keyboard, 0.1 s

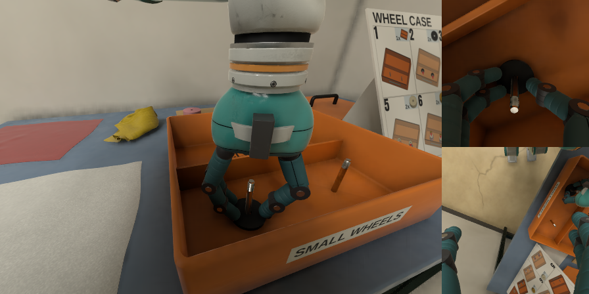R 189 -146 -18, 0 100 0, -71 0 71, 126, tips 0 -75 146, 12 74 147, -12 74 147. L 37 170 144, 1 100 1, 98 0 -19, 25, tips 0 21 144, 12 -24 146, -12 -18 145. Base. Head 45 30. Camera 196, 0 50 87, 100 0 0

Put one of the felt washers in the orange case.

L> x3 thumb 0 4 0 index 0 -5 1 middle 0 -4 0
